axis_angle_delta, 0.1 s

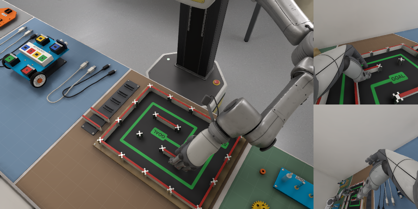R 597 -245 343, 15 97 -19, 98 -17 -10, 104, tips 9 -10 133, 25 112 135, 7 113 135, -11 113 131. L 733 362 36, 11 -47 -88, -99 -3 -11, 8, tips 16 -34 134, 17 -68 135, 7 -47 76, -11 -44 69. Base. Camera 995 495 739, -45 -34 -82, -58 82 -2

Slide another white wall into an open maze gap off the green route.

right position: 0.0 0.0 0.0
left position: 0.0 -1.0 2.4; gripper: 0.8; thumb: 0.0 0.0 0.0; index: 0.0 0.0 0.0; middle: -0.1 0.0 0.1; ring: 0.0 0.0 0.2
base: 0.0 0.0 0.0
